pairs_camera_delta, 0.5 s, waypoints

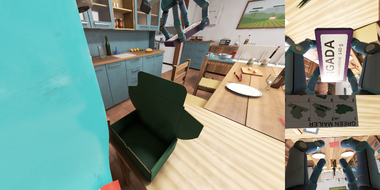R 450 92 -152, 26 53 80, -7 -82 57, 46, tips 0 -30 123, 30 0 123, 0 30 123, -30 0 123. L 130 -191 291, 47 72 52, -78 6 63, 78, tips 0 49 123, 43 0 123, 0 -42 123, -50 0 123. Base. Head 60 33. Camera 1188, 0 -84 -54

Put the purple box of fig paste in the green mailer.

R: position x=+0 y=+1 z=-1 grip=+1 thumb thumb_x=+0 thumb_y=+0 thumb_z=+0 index index_x=+0 index_y=+0 index_z=+0 middle middle_x=+0 middle_y=+1 middle_z=+0 ring ring_x=-1 ring_y=+0 ring_z=+0 | L: position x=+1 y=+0 z=+0 grip=-15 thumb thumb_x=+0 thumb_y=-22 thumb_z=-3 index index_x=-30 index_y=-3 index_z=-9 middle middle_x=+3 middle_y=+30 middle_z=-9 ring ring_x=+31 ring_y=-3 ring_z=-6 | base forward=+5 left=-4 turn_left=+4.8
